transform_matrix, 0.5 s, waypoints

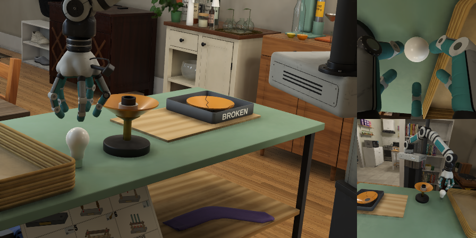R 391 604 149, 0 0 -100, 38 92 0, 72, tips 0 -43 146, 42 -13 147, 26 36 147, -26 36 146, -41 -14 146. Camera -991 922 554, 88 -37 -28, -37 -93 7
matrix: -0.925 0.380 0.003 0.391 0.380 0.925 -0.004 0.604 -0.005 -0.003 -1.000 0.149; gripper: 0.072; thumb: 0.000 -0.043 0.146; index: 0.042 -0.013 0.147; middle: 0.026 0.036 0.147; ring: -0.026 0.036 0.146; little: -0.041 -0.014 0.146

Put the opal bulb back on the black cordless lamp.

matrix: -0.938 0.347 -0.003 0.391 0.347 0.938 0.003 0.604 0.003 0.002 -1.000 0.137; thumb: 0.000 -0.044 0.146; middle: 0.026 0.035 0.147; little: -0.042 -0.014 0.146
